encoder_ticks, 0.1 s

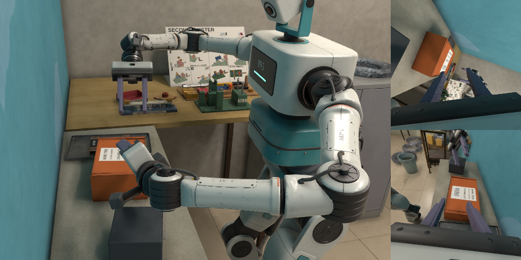R joints 84 50 -79 91 -53 63 -56, 512 -86 171, 3 79 -62, 100 -4 0, 60. L joints 63 66 -70 88 -23 54 29, 529 186 162, 24 -94 -23, 49 -9 87, 60. Torso joints 342. Base. Camera 532 988 610, -18 -89 -43, -98 18 4
3007,2616,1147,3080,1448,2761,1415,60,2762,2798,1247,3051,1788,2667,2383,60,342,0,0,2048

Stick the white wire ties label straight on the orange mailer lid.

done
